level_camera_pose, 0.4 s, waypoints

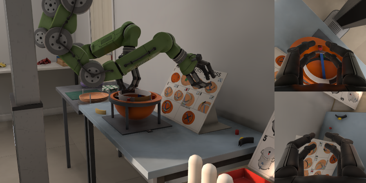R 293 225 1201, 75 65 13, -48 67 -57, 25, tips 18 -20 146, 18 21 147, -18 20 147, -18 -21 147. L -51 268 1299, -8 98 -19, -91 0 41, 25, tips 19 20 147, 18 -21 147, -18 -21 147, -18 21 147. Base. Camera 1293, 0 22 98, 100 2 0
R573556550575565513452567443025t500500500i500500500m500500500r500500500 L487567575492598481409500541025t500500500i500500500m500500500r500500500 B500500500

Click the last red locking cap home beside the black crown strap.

R573556551575565513452567443025t500499500 L487567575492598481409501541025 B480456550
